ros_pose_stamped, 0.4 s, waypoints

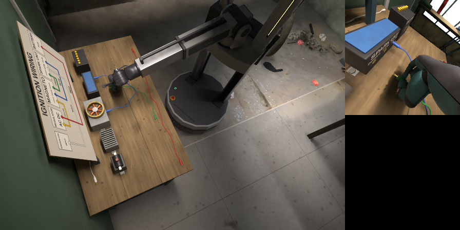R 703 -315 852, 16 8 -98, -41 -90 -14, 0, tips 18 38 104, 19 57 103, 7 33 70, -8 29 64, -17 31 56. Base. Camera 1075 289 2019, -39 -18 -91, -66 74 14
pose: {position: {x: 0.7034, y: -0.3148, z: 0.8518}, orientation: {x: -0.973, y: 0.213, z: -0.068, w: 0.058}}
gripper: {position: 0.0000}
thumb: {thumb_x: 0.0182, thumb_y: 0.0379, thumb_z: 0.1040}
index: {index_x: 0.0194, index_y: 0.0566, index_z: 0.1030}
middle: {middle_x: 0.0068, middle_y: 0.0329, middle_z: 0.0702}
ring: {ring_x: -0.0077, ring_y: 0.0289, ring_z: 0.0642}
little: {little_x: -0.0170, little_y: 0.0312, little_z: 0.0564}
base: {forward: 0.0000, left: 0.0000, turn_left: 0.000}

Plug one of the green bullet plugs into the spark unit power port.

pose: {position: {x: 0.7424, y: -0.3338, z: 0.8524}, orientation: {x: -0.972, y: 0.217, z: -0.063, w: 0.059}}
thumb: {thumb_x: 0.0211, thumb_y: 0.0559, thumb_z: 0.0900}
index: {index_x: 0.0222, index_y: 0.0426, index_z: 0.0938}
middle: {middle_x: 0.0068, middle_y: 0.0330, middle_z: 0.0701}
ring: {ring_x: -0.0078, ring_y: 0.0292, ring_z: 0.0633}
little: {little_x: -0.0166, little_y: 0.0312, little_z: 0.0568}
